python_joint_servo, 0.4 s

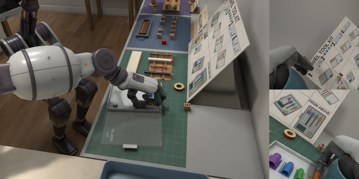R joints 118 50 -103 119 39 -45 60, 710 -59 12, 13 10 -99, 84 52 17, 9, tips 24 36 133, 26 78 135, 9 54 86. L joints 87 73 -12 125 80 -104 38, 570 407 368, 0 0 -100, -100 0 0, 119, tips 21 14 152, 30 -130 154, 6 -130 154. Torso joints 349. Camera 1068 -568 643, -48 57 -66, 78 62 -3
right.servo_j([2.057, 0.868, -1.791, 2.079, 0.688, -0.784, 1.044])
right.gripper.move(0.009)
right.move_thumb(0.024, 0.036, 0.133)
right.move_index(0.026, 0.078, 0.135)
right.move_middle(0.009, 0.054, 0.086)
left.servo_j([1.512, 1.274, -0.205, 2.185, 1.392, -1.813, 0.667])
left.gripper.move(0.119)
left.move_thumb(0.021, 0.014, 0.152)
left.move_index(0.030, -0.130, 0.154)
left.move_middle(0.006, -0.130, 0.154)
torso.move(0.349)

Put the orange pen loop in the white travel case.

right.servo_j([2.050, 0.868, -1.794, 2.072, 0.687, -0.771, 1.033])
right.gripper.move(0.007)
right.move_thumb(0.024, 0.038, 0.133)
right.move_index(0.026, 0.076, 0.134)
